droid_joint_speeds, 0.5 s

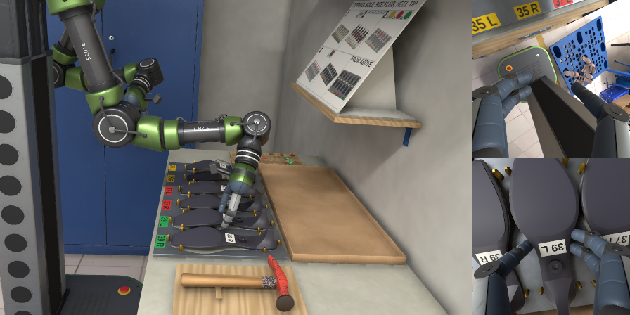R joints 3 12 86 -41 -109 -103, 476 -304 831, -26 4 -97, 9 100 1, 53, tips 0 -35 145, 12 36 146, -12 34 146. L joints -15 -35 138 65 -99 90, 197 27 932, -3 -42 -91, -43 -81 39, 58, tips 0 39 146, 12 -37 147, -12 -37 147. Torso joints 654. Base. Camera 374 -1227 1321, 12 94 -33, 99 -9 9

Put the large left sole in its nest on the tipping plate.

[0.00, -0.05, 0.20, -0.01, -0.04, -0.03, 0.54, 0.000, -0.033, 0.005, 0.000, 0.038, 0.006, 0.000, 0.021, 0.003, 0.00, 0.00, 0.00, 0.00, 0.00, 0.00, 0.54, 0.000, 0.000, 0.000, 0.000, 0.000, 0.000, 0.000, 0.000, 0.000, 0.000, 0.000, 0.000, 0.000]
